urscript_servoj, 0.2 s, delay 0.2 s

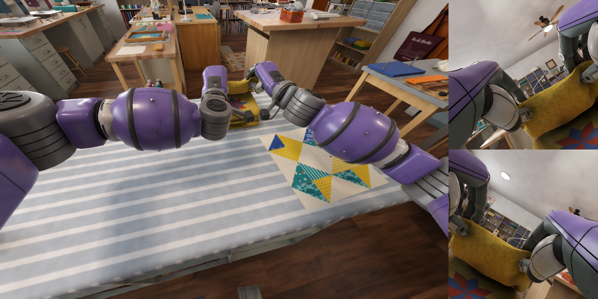R joints 78 52 -49 111 -5 -36 71, 665 -172 128, 77 20 -61, 60 11 79, 0, tips 12 47 120, 19 61 125, 4 62 126, -12 55 122. L joints 117 16 -100 99 -8 -78 102, 659 -70 128, 78 -11 -61, -61 3 -79, 0, tips 19 -45 122, 22 -62 126, 4 -58 126, -13 -52 122. Torso joints 344. Base. Head -9 49. Camera 187 -12 361, 65 -10 -75, -15 -99 0
servoj([1.3590, 0.9160, -0.8521, 1.9406, -0.0809, -0.6230, 1.2375]) # right
rq_move(255) # right
set_thumb([0.012, 0.047, 0.120]) # right
set_index([0.019, 0.061, 0.125]) # right
set_middle([0.004, 0.062, 0.126]) # right
set_ring([-0.012, 0.055, 0.122]) # right
servoj([2.0504, 0.2720, -1.7385, 1.7268, -0.1343, -1.3628, 1.7876]) # left
rq_move(255) # left
set_thumb([0.019, -0.045, 0.122]) # left
set_index([0.022, -0.062, 0.126]) # left
set_middle([0.004, -0.058, 0.126]) # left
set_ring([-0.013, -0.052, 0.122]) # left
set_torso([0.344])
set_base([0.000, 0.000, 0.0000])
set_head([-0.1514, 0.8513])

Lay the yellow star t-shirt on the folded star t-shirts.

servoj([1.3197, 0.9159, -0.8302, 1.9515, -0.1230, -0.6143, 1.2618]) # right
set_thumb([0.020, 0.075, 0.103]) # right
set_index([0.020, 0.036, 0.114]) # right
set_middle([0.004, 0.047, 0.119]) # right
set_ring([-0.012, 0.055, 0.121]) # right
servoj([2.0372, 0.2745, -1.7456, 1.7386, -0.1590, -1.3770, 1.7965]) # left
set_thumb([0.021, -0.077, 0.102]) # left
set_index([0.019, -0.034, 0.113]) # left
set_middle([0.005, -0.044, 0.119]) # left
set_head([-0.1484, 0.8490])
